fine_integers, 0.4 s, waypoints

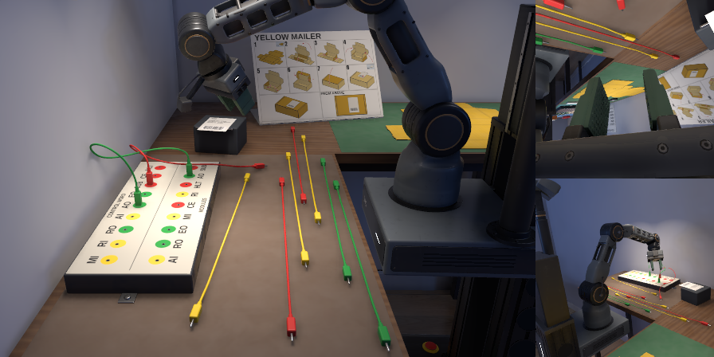R 475 -57 178, -39 -44 -81, 73 -68 2, 37. Base. Camera 373 971 442, 4 -92 -40, -100 -4 0
47532,-5670,17774,25377,10912,-8047,3739,0,0,0

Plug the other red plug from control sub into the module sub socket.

45051,-8839,10149,19555,12281,-11303,3739,1,0,-2
